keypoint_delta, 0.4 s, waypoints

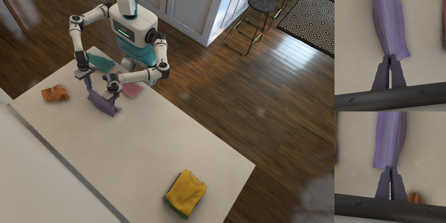R -439 1210 820, 0 98 -18, -61 -14 -78, 5. L -269 1211 692, -17 98 -5, 60 14 78, 6. Base. Camera 2128, 8 88 47, 100 -9 0

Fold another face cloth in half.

R504482506482496475488493483 L504482505486499482481491477 B500500500
